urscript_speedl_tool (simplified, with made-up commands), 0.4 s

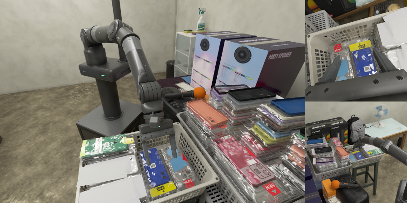R 19 430 327, 16 82 -55, -95 -2 -30, 83. Camera 715, -1 53 85, 100 3 0

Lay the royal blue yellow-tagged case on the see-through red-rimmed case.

speedl(in_tool([0.005, -0.020, -0.234, 0.02, -0.06, 0.01]), a=5)
rq_move(0)
